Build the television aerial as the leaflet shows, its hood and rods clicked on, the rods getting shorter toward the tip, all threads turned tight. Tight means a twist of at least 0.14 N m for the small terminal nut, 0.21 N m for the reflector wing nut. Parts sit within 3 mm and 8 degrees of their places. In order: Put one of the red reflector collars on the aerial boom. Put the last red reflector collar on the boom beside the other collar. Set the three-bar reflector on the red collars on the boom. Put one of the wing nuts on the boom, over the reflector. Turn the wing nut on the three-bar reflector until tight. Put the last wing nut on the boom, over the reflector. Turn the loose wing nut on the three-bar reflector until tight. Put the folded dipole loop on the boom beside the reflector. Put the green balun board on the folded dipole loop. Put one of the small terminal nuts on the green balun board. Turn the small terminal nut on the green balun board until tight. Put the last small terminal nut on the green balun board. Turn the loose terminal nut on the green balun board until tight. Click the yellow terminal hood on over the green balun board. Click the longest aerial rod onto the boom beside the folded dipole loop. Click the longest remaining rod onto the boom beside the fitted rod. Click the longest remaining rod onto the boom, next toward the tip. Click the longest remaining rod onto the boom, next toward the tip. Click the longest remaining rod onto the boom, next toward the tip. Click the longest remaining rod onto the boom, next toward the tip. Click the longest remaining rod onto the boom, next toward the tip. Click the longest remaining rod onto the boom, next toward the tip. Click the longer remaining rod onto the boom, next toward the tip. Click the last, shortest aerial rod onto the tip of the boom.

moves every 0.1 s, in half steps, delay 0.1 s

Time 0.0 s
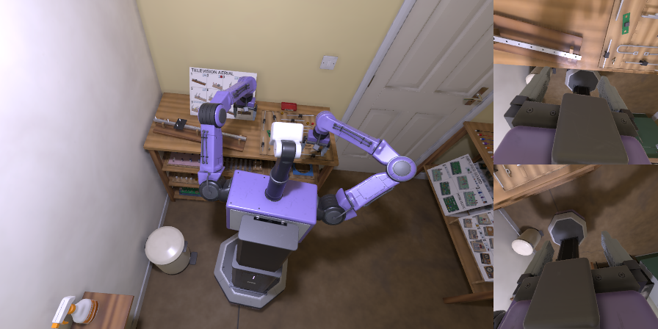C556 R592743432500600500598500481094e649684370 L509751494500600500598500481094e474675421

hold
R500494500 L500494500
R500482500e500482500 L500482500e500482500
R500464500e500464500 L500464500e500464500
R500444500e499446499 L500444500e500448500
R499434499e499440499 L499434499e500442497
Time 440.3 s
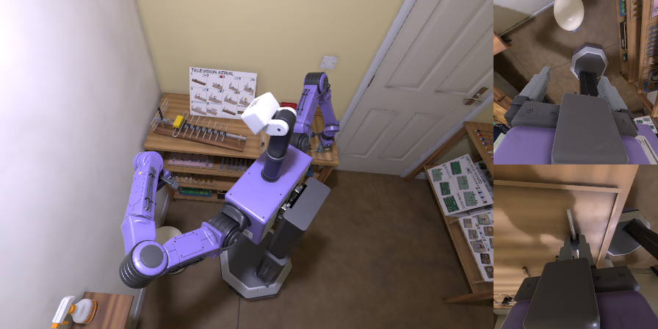C556 R629803480500600500517500401015e585676478 L426730363500600500560500580094e443663282

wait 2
R497472500
R490446501
R463428508500492500500
R429428510500484500500
R389442518500474500500
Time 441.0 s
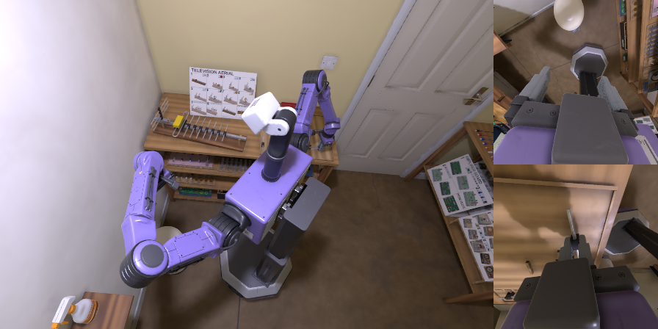C556 R628797481500600500517500402015e581672477 L426730364500600500560500580094e443663282

R361458523500466500500
R344470529499460501500
R337476530499458501500
R334478530499458501500e389464466
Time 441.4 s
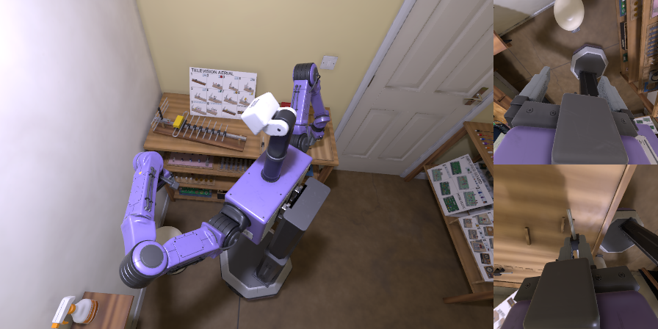C556 R605788485500600500536500407015e563660471 L426730363500600500560500580094e443663282

R333478528500458500500e385472461
R331478524500458500500e383478454
R331480521499458501500e386482446
R331480518499458501500e391488439
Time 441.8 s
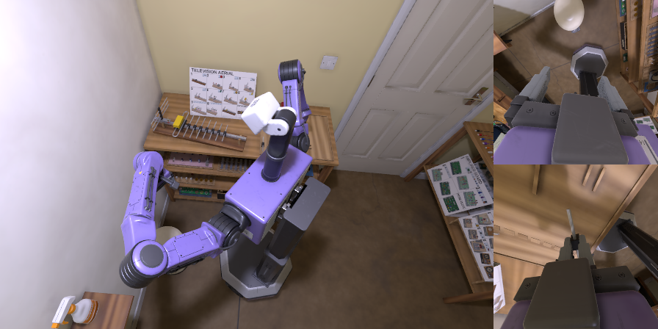C556 R579785489501600500556500417015e545656464 L426730363500600500560500580094e443663282

R331480516499458501500e395494432
R329480513500456503500e401498429
R329482510500456503500
R327482508500458503500
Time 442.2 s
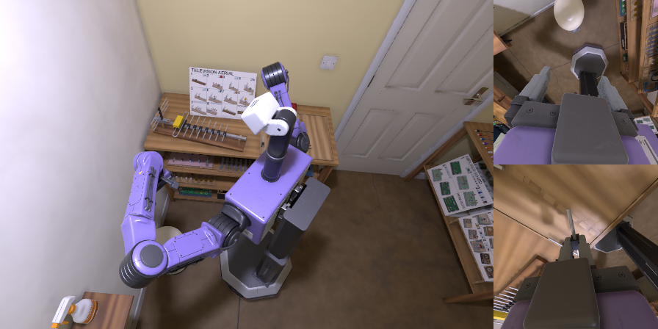C556 R556782492501600500571499430015e532655456 L426730363500600500560500580094e443663282

R327482508499458501500
R327482508499458501500
R327482508499458501500
R327482508500458503500
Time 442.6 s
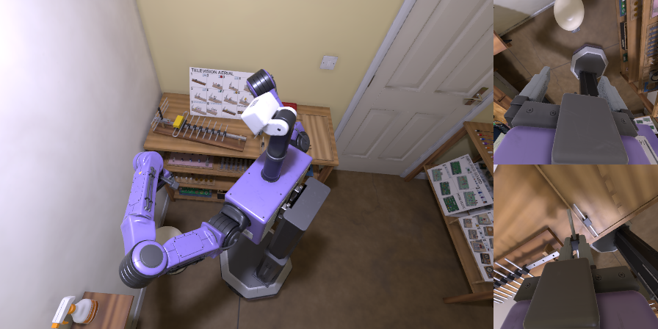C556 R530779493501600500585499448015e519656445 L426730363500600500560500580094e443663282

R330484509500458503500e471516475
R344494509500462503500e480518497
R364508509500468503500e480526508
R404528507500478503500e479534515
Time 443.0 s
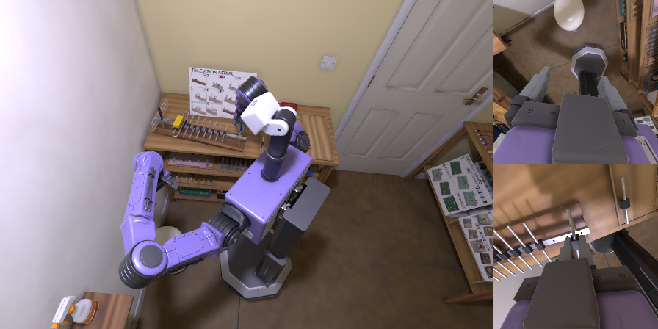C556 R504777494501600500595499469015e512660439 L426730363500600500560500580094e443663282

R441540505501488501500e478536518
R470536501
R487524501
R496512501
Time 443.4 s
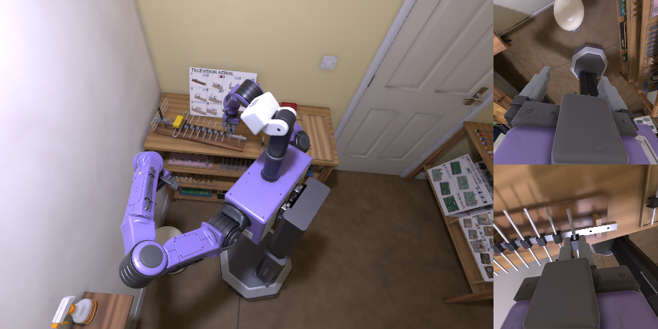C556 R491782495500600500597500478015e509665441 L426730363500600500560500580094e443663282

hold
hold
hold
R500506500
R500510500
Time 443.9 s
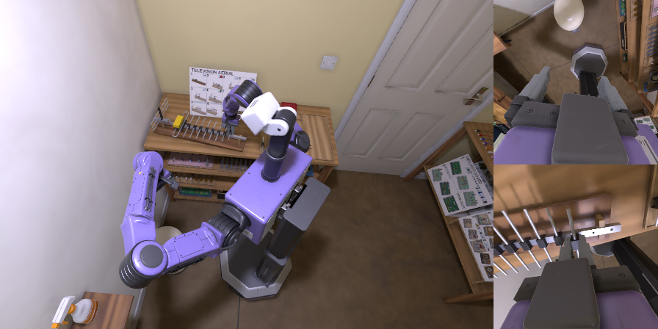C556 R491784495500600500598500478015e508666442 L426730363500600500560500580094e443663282

R500514500
R500514500
R500514500
R501516499
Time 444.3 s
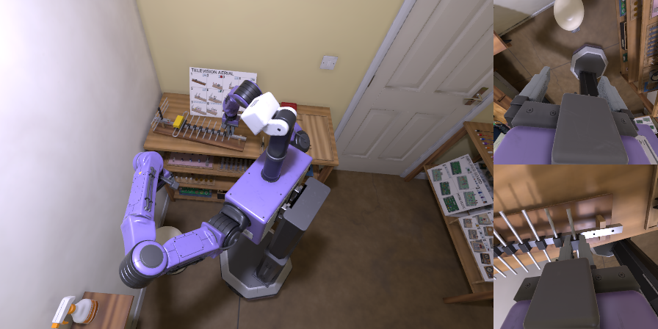C556 R491785495500600500598500478015e508667443 L426730363500600500560500580094e443663282

R501518499
R500520500
R500518500
R500516500
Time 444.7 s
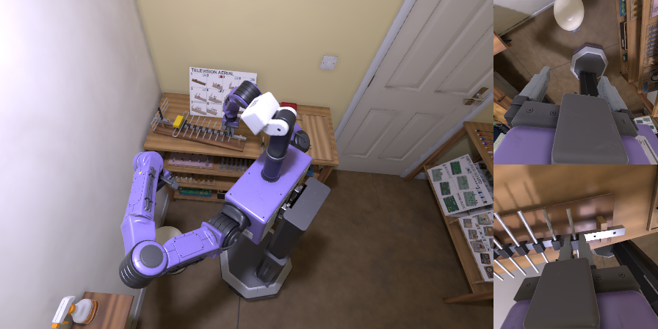C556 R491788495500600500598500478015e507669444 L426730363500600500560500580094e443663282

R500512500
hold
hold
hold
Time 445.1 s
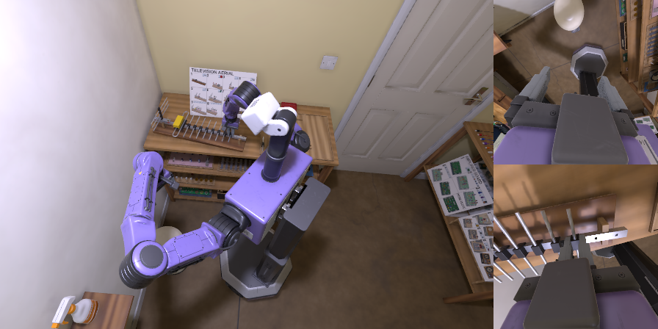C556 R491790495500600501598500478015e507669445 L426730363500600500560500580094e443663282

R500512500
R500518500
R500524500
R500528500
hold
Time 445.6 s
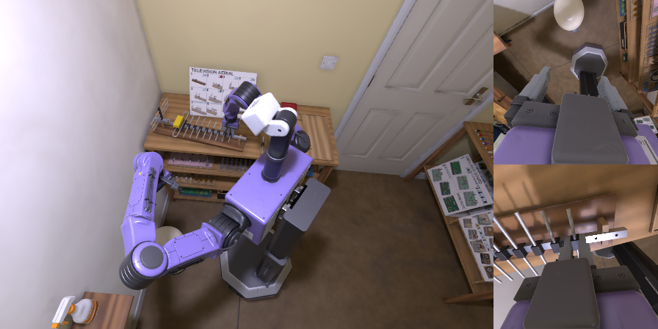C556 R491790495500600501598500478015e507670445 L426730363500600500560500580094e443663282

R500526500
R500518500
R500508500
R500504500
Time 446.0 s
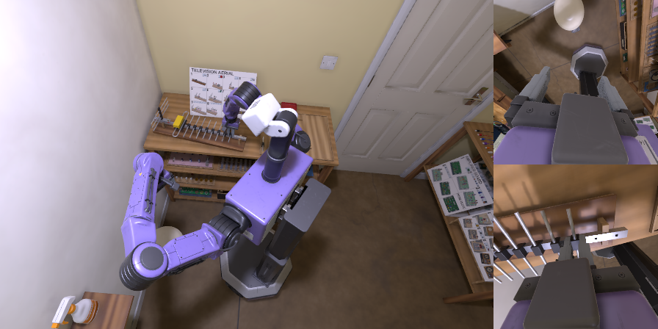C556 R491790495500600501597500478015e507670445 L426730363500600500560499580094e443663282

R500500500
hold
hold
hold
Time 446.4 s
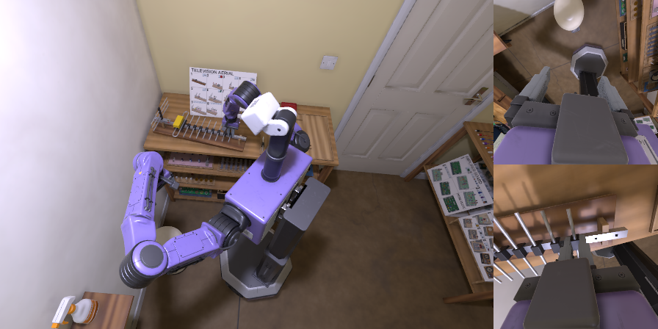C556 R491790495500600500597500478015e507669445 L426730363500600500560500580094e443663282

R500498500
hold
R500496500
hold
hold
R500496500499500499511
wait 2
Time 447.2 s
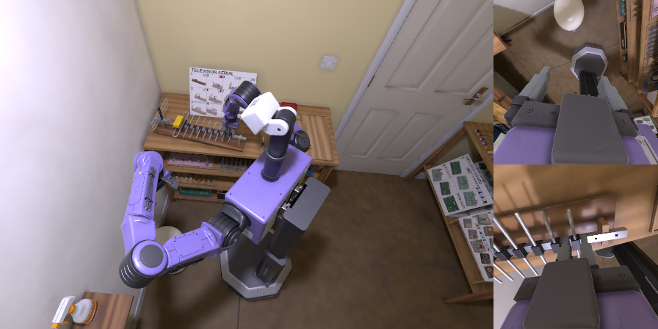C556 R491789495500600500597500478026e507669445 L426730364500600500560500580094e443663282

hold
R500502500
hold
hold
hold
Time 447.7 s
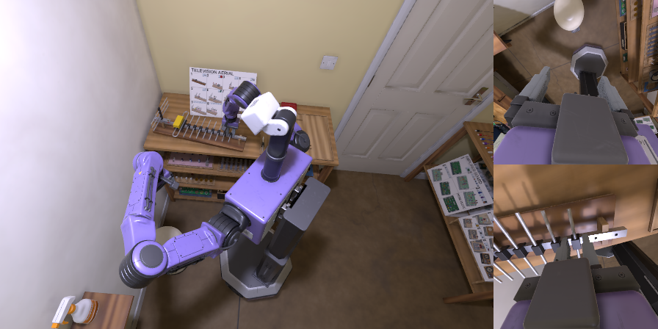C556 R491789495501600500597499478026e507669445 L426730363500600500560500580094e443663282

R504472499
R511448497
R538436496501498501500
R571446490500496500500e540444484
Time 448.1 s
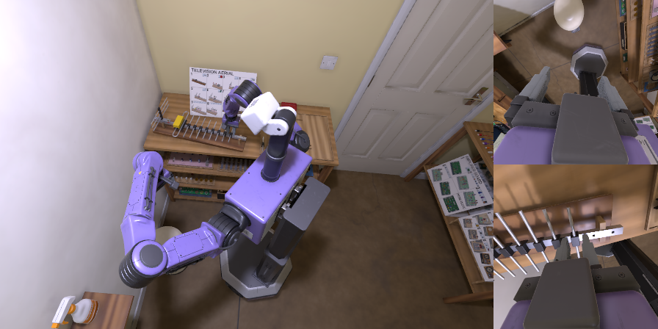C556 R491785495500600500597500478026e508667443 L426730364501600500560500580094e443663282

R613472485500490500500e551446504
R643498481500488500500e563452525
R662520480500486500500e574460548
R666534476499484499500
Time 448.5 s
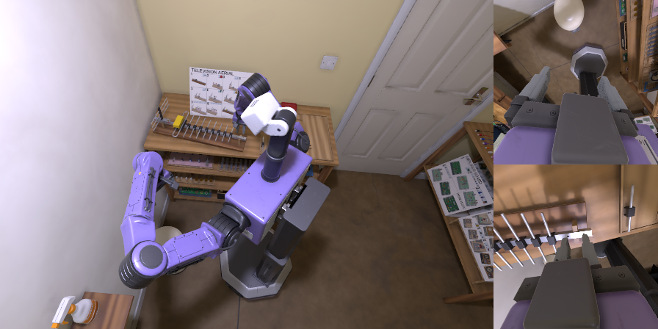C556 R512781492500600501599500483026e519657445 L426730363501600500560500580094e443663282

R660548476499484499500
R649558476499484499503
R613560482
R577554487499492499500
